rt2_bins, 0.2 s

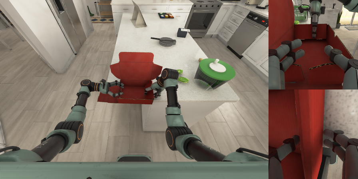R 548 -119 28, 9 34 -94, -1 -94 -34, 47, tips 0 -36 146, 12 29 147, -12 29 147. L 555 90 84, -2 -99 -13, -100 3 -8, 43, tips 0 32 145, 12 -31 146, -12 -25 146. Base. Head 0 52. Camera 125 0 631, 62 0 -79, 0 -100 0

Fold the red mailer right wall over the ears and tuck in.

0 128 125 126 123 134 128 171 128 127 128 128 125 128 128 125 128 128 128 128 128 128 128 160 128 128 128 128 128 128 128 128 128 128 128 128 128 128
